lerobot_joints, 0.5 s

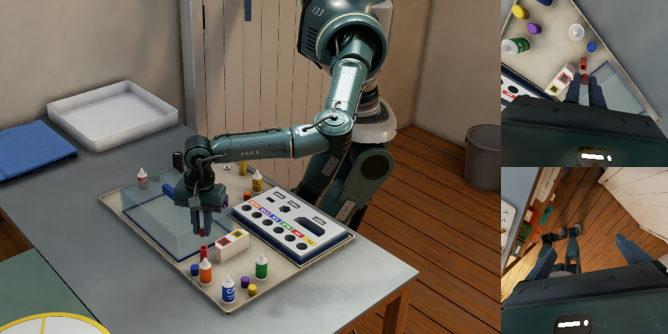R joints -7 118 27 129 123 -87 46, 306 -294 350, 0 0 -100, 0 -100 0, 110. L joints 39 70 -39 71 75 -87 67, 432 562 104, 0 -1 -100, 95 -30 0, 16. Torso joints 439. Base. Camera 353 1710 985, -2 -85 -53, -100 3 0
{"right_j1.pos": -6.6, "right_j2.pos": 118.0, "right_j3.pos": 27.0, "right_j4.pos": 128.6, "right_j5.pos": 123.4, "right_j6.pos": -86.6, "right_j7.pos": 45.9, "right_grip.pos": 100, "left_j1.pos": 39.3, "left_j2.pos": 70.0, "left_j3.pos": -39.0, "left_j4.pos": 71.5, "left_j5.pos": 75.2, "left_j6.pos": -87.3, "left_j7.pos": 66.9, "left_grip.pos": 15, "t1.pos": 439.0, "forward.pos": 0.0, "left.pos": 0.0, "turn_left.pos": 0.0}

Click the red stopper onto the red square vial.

{"right_j1.pos": -6.6, "right_j2.pos": 118.0, "right_j3.pos": 27.0, "right_j4.pos": 128.6, "right_j5.pos": 123.4, "right_j6.pos": -86.6, "right_j7.pos": 45.9, "right_grip.pos": 100, "left_j1.pos": 38.2, "left_j2.pos": 68.4, "left_j3.pos": -39.4, "left_j4.pos": 68.4, "left_j5.pos": 74.0, "left_j6.pos": -84.8, "left_j7.pos": 67.4, "left_grip.pos": 0, "t1.pos": 439.0, "forward.pos": 0.0, "left.pos": 0.0, "turn_left.pos": 0.0}
